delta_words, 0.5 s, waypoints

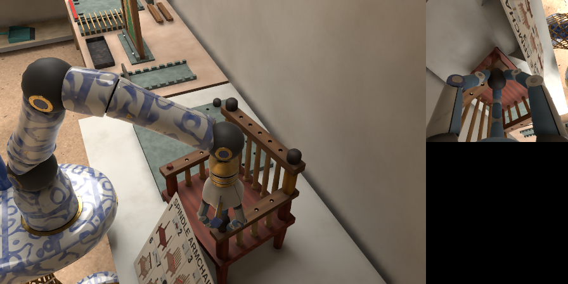R 16 760 551, -1 100 1, -76 -1 65, 28, tips 0 -22 146, 19 11 147, -20 11 146. Base. Camera 1064, 0 68 73, 100 1 0

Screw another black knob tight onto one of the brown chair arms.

R right 1 down 5 away 3 tipnear 1 tipright 1 close 15t500509496i488491493m511493495 B500500500
